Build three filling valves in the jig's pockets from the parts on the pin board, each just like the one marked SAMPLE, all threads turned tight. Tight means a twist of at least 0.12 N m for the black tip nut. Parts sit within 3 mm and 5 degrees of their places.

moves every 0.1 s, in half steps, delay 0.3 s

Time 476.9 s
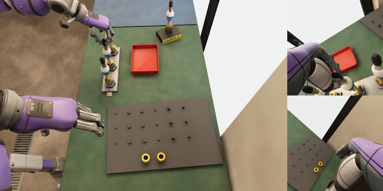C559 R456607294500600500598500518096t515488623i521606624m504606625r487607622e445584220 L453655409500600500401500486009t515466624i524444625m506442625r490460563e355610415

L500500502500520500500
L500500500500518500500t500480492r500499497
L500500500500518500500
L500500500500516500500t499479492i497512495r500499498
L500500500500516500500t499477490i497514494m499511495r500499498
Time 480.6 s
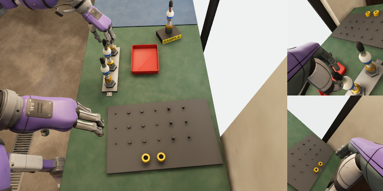C559 R456607294500600500598500518096t515488623i521606624m504606625r487607622e445584220 L453655409500600500409500541024t515472624i523434625m506434625r490460565e359610415

L500500500500484500500
L500500500500464500500
L500500498500444500500
L500500498500430500500
L500500498500426498500
L502498500500452498500
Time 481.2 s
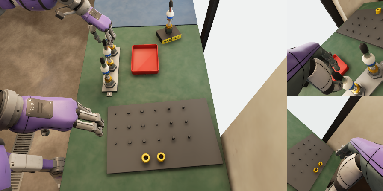C559 R456607294500600500598500518096t515488623i521606624m504606625r487607622e445584220 L453655409499600500403499523024t515472624i523434625m506434625r490460566e357610415

hold
L502500500500496500500
hold
hold
L498500500t500499500i500502500m500503500
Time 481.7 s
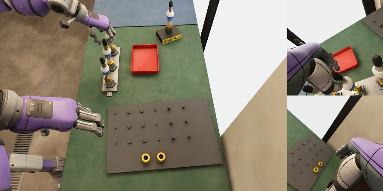C559 R456607294500600500598500518096t515488623i521606624m504606625r487607622e445584220 L453655409500600500402500483024t515472624i523434625m506434625r490460566e355610415

L496500501t500496500i500504500m500505500
Li500504500m500505500
Li500505500m500505500
Lt500497500i500505500m500501499
Lt499497500i500505500
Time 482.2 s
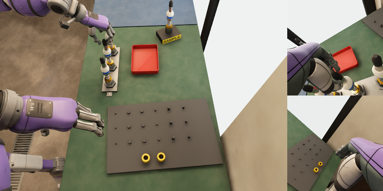C559 R456607294500600500598500518096t515488623i521606624m504606625r487607622e445584220 L453655409500600500402500482018t515470624i523436625m506437626r490460566e355610415

Lt499499500m500499500
L500500500500502500500t501492497i499504498m500506498r500500499
L500502500500508500500t502483493i498509496m499510496r500500497
L500502500500516500500t503476490i498512495m499513495
L500500500500520500500t502482494i499509497m499509497r500500497
